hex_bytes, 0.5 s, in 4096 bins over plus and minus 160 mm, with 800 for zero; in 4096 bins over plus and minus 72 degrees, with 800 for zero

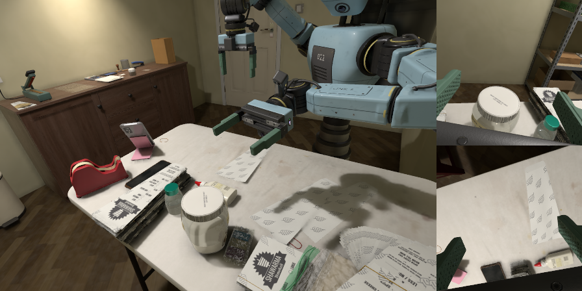R 51 175 805, 0 100 0, 77 0 -64, 110. L 16 226 420, -78 17 -60, -61 0 79, 110. Camera 1204, -5 50 87, 100 9 0

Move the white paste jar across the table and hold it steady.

7E77F58447FA804A5D000800800800800800800000
